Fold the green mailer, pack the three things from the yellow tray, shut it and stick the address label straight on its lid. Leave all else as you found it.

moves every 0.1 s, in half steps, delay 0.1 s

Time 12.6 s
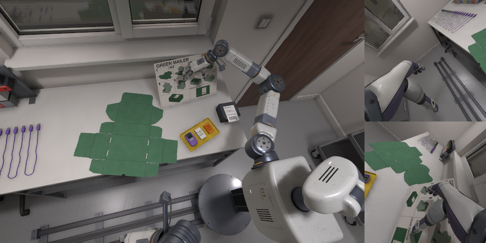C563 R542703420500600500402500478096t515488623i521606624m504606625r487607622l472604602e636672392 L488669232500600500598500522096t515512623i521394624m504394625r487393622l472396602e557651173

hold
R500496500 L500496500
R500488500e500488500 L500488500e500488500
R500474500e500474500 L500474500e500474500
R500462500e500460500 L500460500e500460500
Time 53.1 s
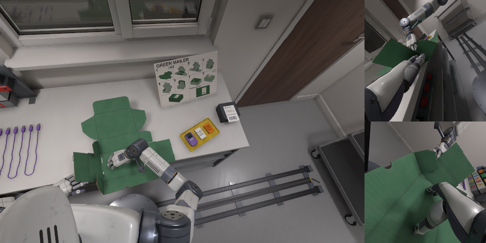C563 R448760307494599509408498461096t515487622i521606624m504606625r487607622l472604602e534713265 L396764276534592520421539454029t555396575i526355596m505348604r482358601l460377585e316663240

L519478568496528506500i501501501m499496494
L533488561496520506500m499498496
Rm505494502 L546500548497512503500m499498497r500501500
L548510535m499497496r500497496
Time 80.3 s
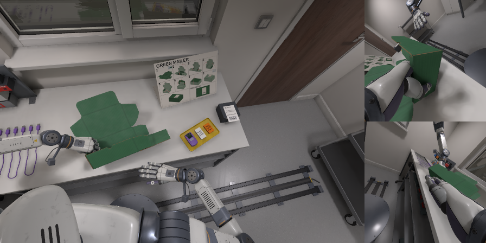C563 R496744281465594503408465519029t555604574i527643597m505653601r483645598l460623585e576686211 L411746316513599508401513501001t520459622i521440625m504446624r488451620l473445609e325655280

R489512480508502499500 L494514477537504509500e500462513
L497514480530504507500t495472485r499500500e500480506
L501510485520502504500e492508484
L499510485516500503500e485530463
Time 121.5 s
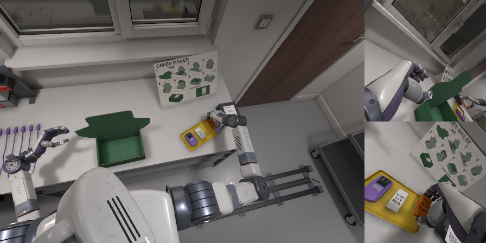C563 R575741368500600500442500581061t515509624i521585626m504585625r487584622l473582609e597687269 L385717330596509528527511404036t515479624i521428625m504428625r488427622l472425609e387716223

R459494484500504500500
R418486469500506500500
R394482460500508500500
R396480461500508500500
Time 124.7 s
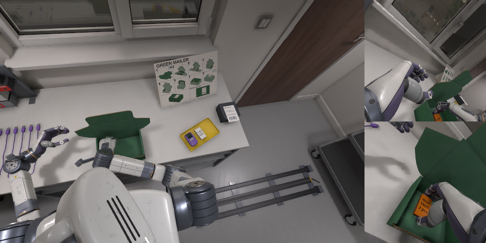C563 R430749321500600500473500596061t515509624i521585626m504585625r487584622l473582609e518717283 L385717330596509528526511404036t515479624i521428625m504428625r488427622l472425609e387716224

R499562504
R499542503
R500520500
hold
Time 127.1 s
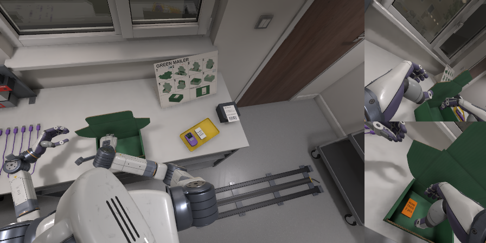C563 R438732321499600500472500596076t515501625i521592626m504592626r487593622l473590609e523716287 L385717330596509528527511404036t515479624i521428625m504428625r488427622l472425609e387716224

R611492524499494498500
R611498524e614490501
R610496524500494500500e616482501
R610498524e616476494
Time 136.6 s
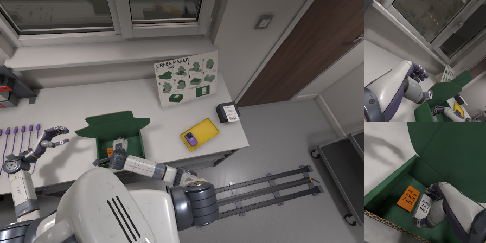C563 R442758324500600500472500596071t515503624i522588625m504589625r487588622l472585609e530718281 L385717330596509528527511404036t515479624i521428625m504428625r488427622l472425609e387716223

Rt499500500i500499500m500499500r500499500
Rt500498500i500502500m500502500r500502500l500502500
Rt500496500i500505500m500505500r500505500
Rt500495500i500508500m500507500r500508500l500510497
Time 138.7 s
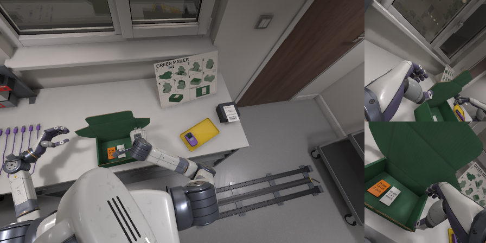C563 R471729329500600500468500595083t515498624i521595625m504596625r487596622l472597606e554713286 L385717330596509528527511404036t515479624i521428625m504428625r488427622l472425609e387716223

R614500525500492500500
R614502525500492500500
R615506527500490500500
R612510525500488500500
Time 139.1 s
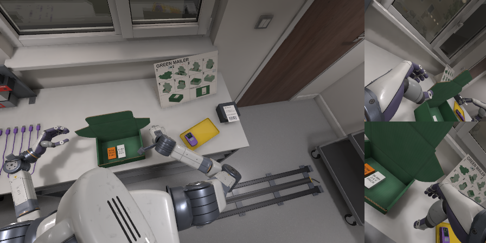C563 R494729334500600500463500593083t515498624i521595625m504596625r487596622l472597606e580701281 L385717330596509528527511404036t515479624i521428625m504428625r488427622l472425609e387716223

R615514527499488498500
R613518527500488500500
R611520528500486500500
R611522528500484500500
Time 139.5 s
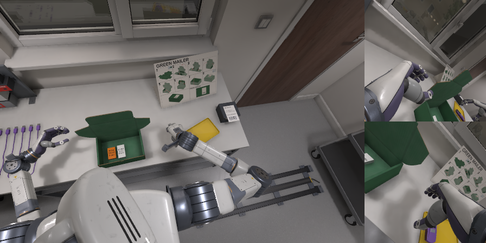C563 R517732339500600500455500589083t515498624i521595625m504596625r487596622l472597606e600679276 L385717330596509528527511404036t515479624i521428625m504428625r488427622l472425609e387716223

R611524530500484500500
R611524528500484500500
R586518524500488500500
R547508514
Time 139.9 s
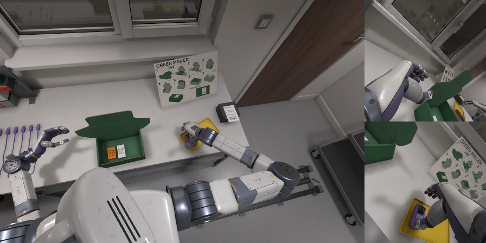C563 R540737345500600500445500584083t515498624i521595625m504596625r487596622l472597606e610654276 L385717330596509528527511404036t515479624i521428625m504428625r488427622l472425609e387716223

hold
hold
R497500499500500500500
R498504501t500494500i500506500m500506500r500506500l500505498
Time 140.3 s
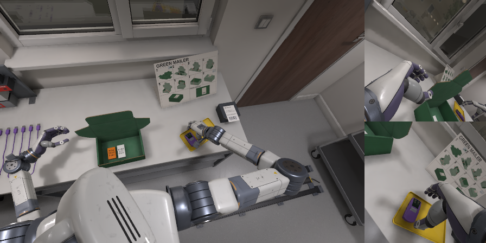C563 R546738347500600500443500582083t515498624i521595625m504596625r487596622l472597606e611649276 L385717330596509528527511404036t515479624i521428625m504428625r488427622l472425609e387716223

R498528501500498500500t500493500i500508500m500508500r500508500l500506497
R499554503
R499566503
R501562502t500499500
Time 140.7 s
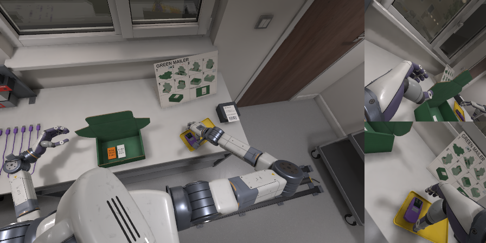C563 R545743347500600500442500582096t515491624i521603625m504603625r487604622l472602604e610655276 L385717330596509528527511404036t515479624i521428625m504428625r488427622l472425609e387716223

R501552502
R500546500
R500534500
R500524500
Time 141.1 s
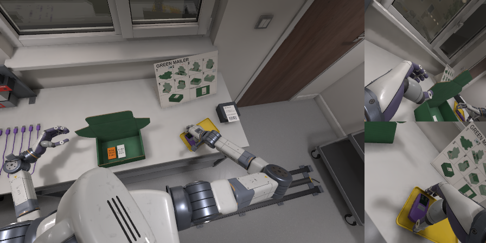C563 R545754347500600500442500582096t515490624i521601626m504604625r487604622l472603603e607665274 L385717330596509528526511404036t515479624i521428625m504428625r488427622l472425609e387716223

R501512502
hold
hold
Rt500507501i500498500m500494500r500495500l500496502
Rt500513501i500491500m500488500r500489500l500491504
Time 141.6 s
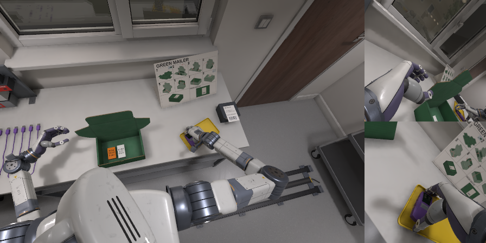C563 R545757347500600500442500582096t515490624i521601626m504604625r487604622l472603603e606668274 L385717330596509528526511404036t515479624i521428625m504428625r488427622l472425609e387716223

Rm500488500r500489500l500492504
Rt500499501i500502499m500501500r500498500l500499501
Rt500503501i500505500m500502500
Rt500507501i500501501m500501500
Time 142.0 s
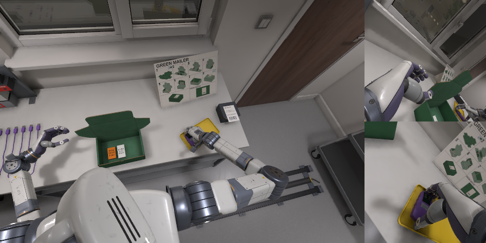C563 R546757347500600500442500582086t515495625i521597626m504596625r487594622l472595607e606668274 L385717330596509528527511404036t515479624i521428625m504428625r488427622l472425609e387716223

Rt500510502m500498500
Rt500507501i500497501m500497500
Rt500507501i500496501m500495500r500499500l499500500
Rt500506501
hold
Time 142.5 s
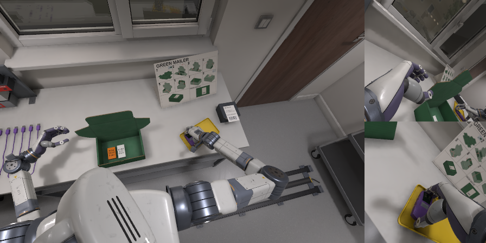C563 R546757347500600500442500582086t515498626i521599626m504598625r487596622l472595607e606668274 L385717330596509528526511404036t515479624i521428625m504428625r488427622l472425609e387716223

Rt500507501m500495500r500499500l500501500
R500496500
R500466500
R500434500
R498414501
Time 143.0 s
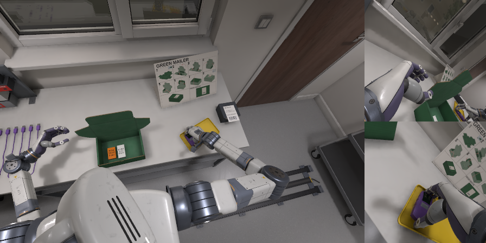C563 R546753347500600500442500582085t515498626i521599626m504597625r487595622l472596607e608663274 L385717330596509528527511404036t515479624i521428625m504428625r488427622l472425609e387716223

R497418499
R499448498
R500478500
hold
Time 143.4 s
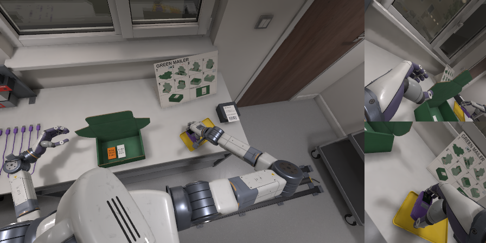C563 R545740347500600500442500582085t515498626i521599626m504597625r487595622l472596607e610652276 L385717330596509528527511404036t515479624i521428625m504428625r488427622l472425609e387716223

hold
hold
hold
R456490488500506500500
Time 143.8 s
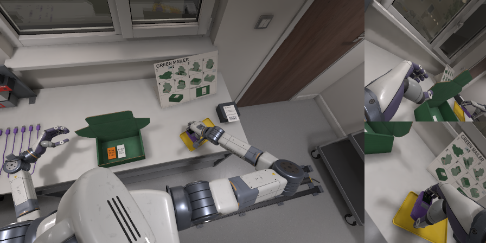C563 R545740347500600500442500582085t515498626i521599626m504597625r487595622l472596607e610652276 L385717330596509528526511404036t515479624i521428625m504428625r488427622l472425609e387716223

R414478476500512500500
R389470470500516500500
R389468472500516500500e460608501
R387472471500516500500
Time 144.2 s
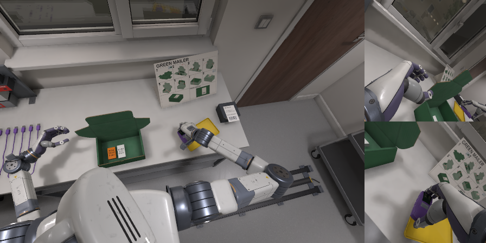C563 R529736343500600499449501586085t515498626i521599626m504597625r487595622l472596607e608664275 L385717330596509528526511404036t515479624i521428625m504428625r488427622l472425609e387716223

R389474472502516499500
R387478473500514500500
R385482473500514500500t499508501
R386488475500512500500
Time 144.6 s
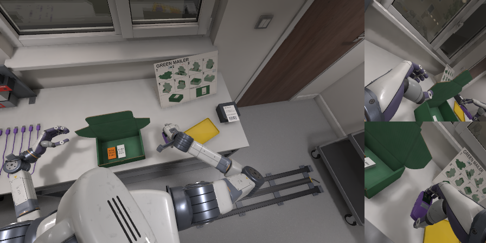C563 R504730336500600500460500592085t515498626i521599626m504597625r487595622l472596607e589694279 L385717330596509528526511404036t515479624i521428625m504428625r488427622l472425609e387716224

R384492474500512500500
R384498476500510500500
R384502476500508500500e374560526
R383506478500508500500e377548523
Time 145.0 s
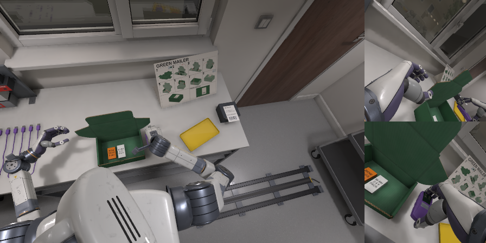C563 R483730332500600500466500594085t515498626i521599626m504597625r487595622l472596607e570707282 L385717330596509528526511404036t515479624i521428625m504428625r488427622l472425609e387716224

R385508480500508500500e377538518
R392520481500508500500e390528506
R406536485500506500500e412520496
R441562493500504500500e457512485
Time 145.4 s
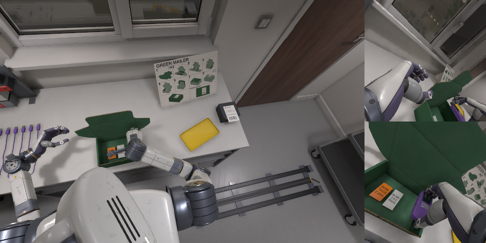C563 R461732328500600500472500596085t515498626i521599626m504597625r487595622l472596607e545715286 L385717330596509528526511404036t515479624i521428625m504428625r488427622l472425609e387716223

R475584502e495508480
R497594505e518506477
R503590503e516506480
R501568504e511504484
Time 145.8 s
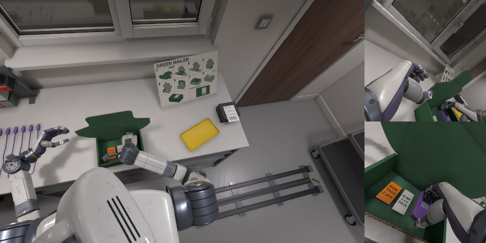C563 R456751328500600500473500596085t514498626i521599626m504597625r487595622l472596607e541717281 L385717330596509528526511404036t515479624i521428625m504428625r488427622l472425609e387716224

R500546500e507502489
R500522500
hold
hold
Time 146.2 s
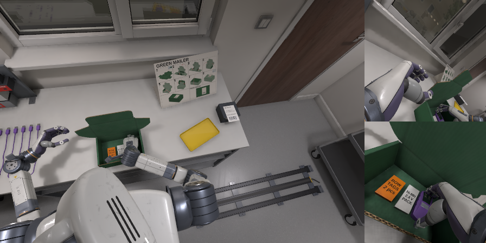C563 R456757328500600500473500596085t514498626i521599626m504597625r487595622l472596607e542718280 L385717330596509528527511404036t515479624i521428625m504428625r488427622l472425609e387716223

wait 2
Rt500504500i500499500m501497500
Rt499500500i500499500m500499500
Rt500498500i500502500m500502500r500502500l500502499
Rt500497500i500503499m500504500r500504500l500503499
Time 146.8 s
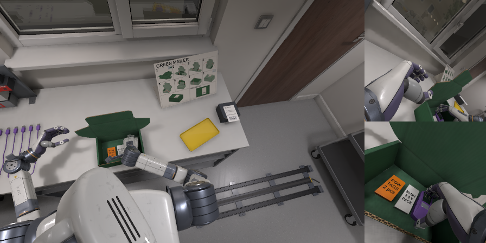C563 R456757328500600500473500596087t514496625i521599626m504597625r487595622l472596607e542718280 L385717330596509528527511404036t515479624i521428625m504428625r488427622l472425609e387716223

Rm500503500
Ri500501500m500505500r500507500l500504498
Rt501498499i500501500l500504498
Rt501497499i500501500
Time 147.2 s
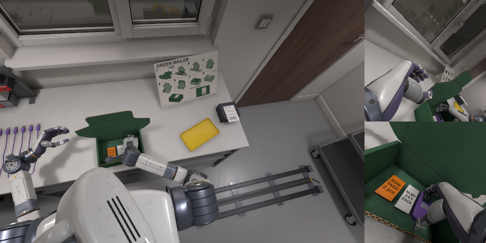C563 R456757328500600500473500596093t514494625i521602625m504603625r487602622l472600605e542718280 L385717330596509528527511404036t515479624i521428625m504428625r488427622l472425609e387716223

Rt500496499l500502499
Ri500501500
R500476500
R501436497
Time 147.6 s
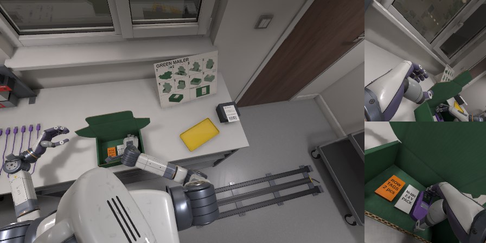C563 R456757328500600500473500596096t515490624i521602625m504604625r487604622l472602603e542718280 L385717330596509528527511404036t515479624i521428625m504428625r488427622l472425609e387716223

R503400495
R507390496498498501500e488492527
R525400500497492503500e514486529
R557424506494482508500e563480523
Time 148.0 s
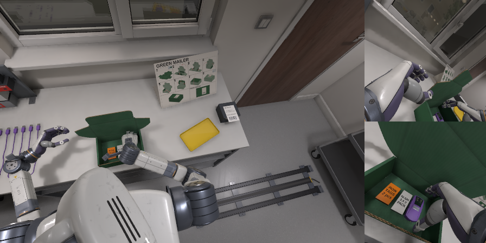C563 R456740327500600500473500596096t514490624i521602625m504604625r487604622l472602603e541717283 L385717330596509528526511404036t515479624i521428625m504428625r488427622l472425609e387716224

R588452510492474513500e611470509
R606472513491468516500e642454496
R609480516491468518500e654436486
R606484519490470520500
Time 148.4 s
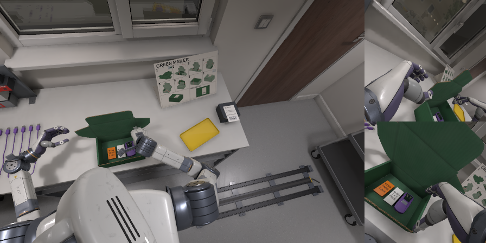C563 R471729329493600495457502590096t514490624i521602625m504604625r487604622l472602603e559711286 L385717330596509528527511404036t515479624i521428625m504428625r488427622l472425609e387716223

R594484523489474525500
R579482528487482532500
R561480532486490534500
R548482536485496537500
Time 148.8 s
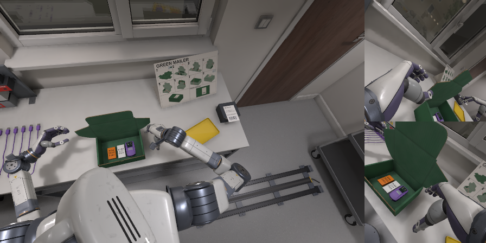C563 R490725333478596485441499581096t514490624i521602625m504604625r487604622l472602603e586694282 L385717330596509528527511404036t515479624i521428625m504428625r488427622l472425609e387716224

R536484537485502537500
R529486537485506537500
R522488535485506537500
R518490534485508537500
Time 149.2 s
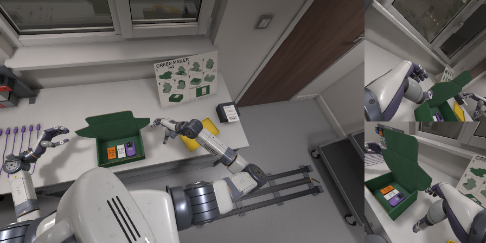C563 R497721340455586476442492581096t514490624i521602625m504604625r487604622l472602603e596685279 L385717330596509528527511404036t515479624i521428625m504428625r488427622l472425609e387716223

R513492533484508535500
R509492533484510535500
R508494531484510535500
R508498529485510537500
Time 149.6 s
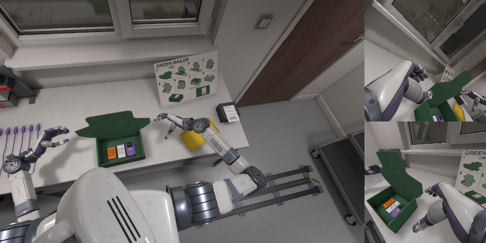C563 R499718348432567471451487586096t514490624i521602625m504604625r487604622l472602603e594689276 L385717330596509528527511404036t515479624i521428625m504428625r488427622l472425609e387716223

R505498528487510536500
R503500527484508535500
R501500527484508535500
R500502525486508534500
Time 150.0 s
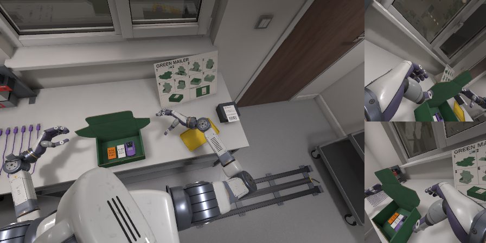C563 R500717354416545469460486590096t514490624i521602625m504604625r487604622l472602603e585699273 L385717330596509528527511404036t515479624i521428625m504428625r488427622l472425609e387716223

R498502524486510534500
R498504524484510535500
R481504519486508532500
R456506508488508527500
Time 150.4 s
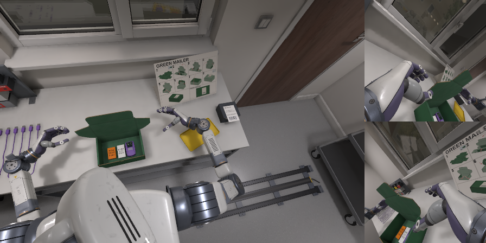C563 R499717358407523472468486594096t514490624i521602625m504604625r487604622l472602603e578705272 L385717330596509528526511404036t515479624i521428625m504428625r488427622l472425609e387716223

R449506500493506517500
R470504498
hold
R502500499500500500500
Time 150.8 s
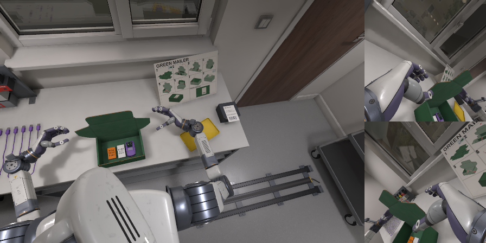C563 R491717359404509474473488596096t514490624i521602625m504604625r487604622l472602603e570710271 L385717330596509528527511404036t515479624i521428625m504428625r488427622l472425609e387716224

hold
R496500499t501506501i500497500m500495500r500496500l500496502 L505500503t500495500i500504500m500505500r500506500l500504500
R475502494500502500500i500497500 L532504508502498499500
R453504486500506500500t500505500m500495500r500496500e488508489 L562506515502496499500t500495500i500505500m500505500r500506500l500505500
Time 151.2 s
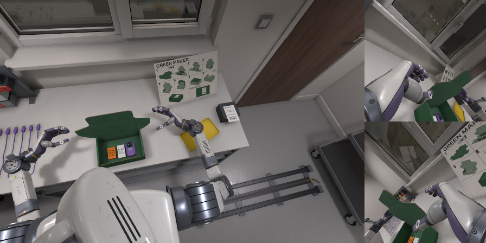C563 R492717359404509474473488596095t515492624i521600626m504603625r487603622l472601604e570710271 L385717330596509528527511404034t515478624i521428625m504429625r488429622l472426609e387716224

R443506481500510500500t500504499m500495500r500496500 L575506515502490499500t500496500i500504500m500505500r500506500l500505500e535512478
R450504483500510500500t500504500i500504498m500495500r500496500 L566504514500488500500t500496500i500504500m500505500r500506500l500505500e524506471
R469502489500508500500t500505500m500495500r500496500 L541504507500490500500t500496500i500505500m500505500r500506500l500506500e514502478
R488500496t500506500i501509497m500495500r500496500l500503499 Lt500496500i500505500m500505500r500506500l500506500
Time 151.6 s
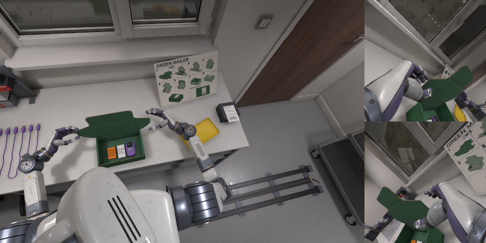C563 R481718356402509480479488597081t515499624i520595627m504595625r487597622l472599605e566713268 L399718333594509533532512406020t515471624i521435625m504437625r488438622l472434609e394718219

Rm500495500r500496500 Lt500496500i500505500m500505500r500506500l500506500
Rt500505500m500495500r500496500 Lt500496500i500505500m500505500r500506500l500506500
Rt500505500m500495500r500496500 Lt500496500i500505500m500505500r500506500l500506500
Rt500505500m500495500r500495500 Lt500496500i500505500m500505500l500506500
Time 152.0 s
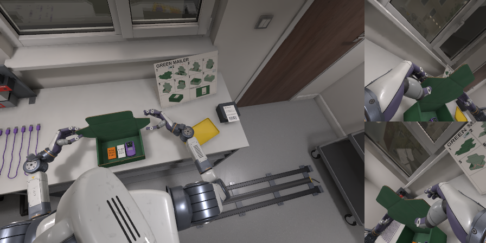C563 R480718356402509481480488597073t515506624i521599626m504589625r487592622l472600605e566713267 L400719333593509535534512407009t516466624i521441625m504443625r488445622l472441610e394718219

Rt500504500m500495500r500495500 Lt499496500i500505500m500505500l501505500
Rt500504500m500495500r500495500 Lt499495500i500506500m500505500
Rt500504500m500495500r500495500 Lt500495500m500503500
Rt500504500m500495500r500495500 Lt500497499i500503499m500501499r500504500l500504500
